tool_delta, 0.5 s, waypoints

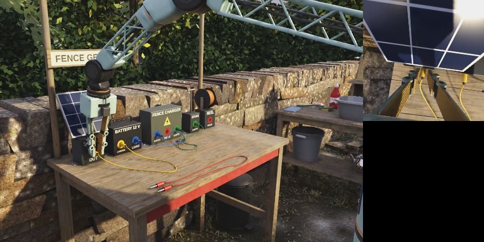R -352 446 1260, -13 98 12, 69 0 72, 28. Base. Camera 514, 0 25 97, 100 -1 0

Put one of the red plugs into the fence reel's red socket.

R466504454502500488500 B500500500
